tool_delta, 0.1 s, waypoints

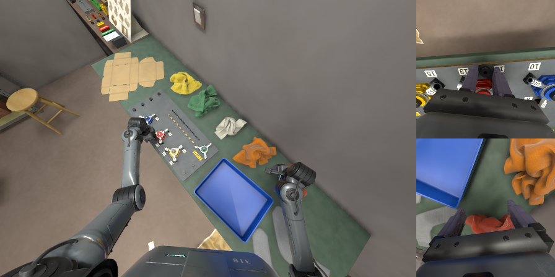R 339 726 62, 0 100 0, 7 0 100, 94. L -360 842 324, 0 100 0, -44 0 90, 34. Base. Camera 869, 0 93 36, 100 0 0

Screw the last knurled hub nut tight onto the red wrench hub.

R500501501500500499500 L499499500500499500466 B500500500
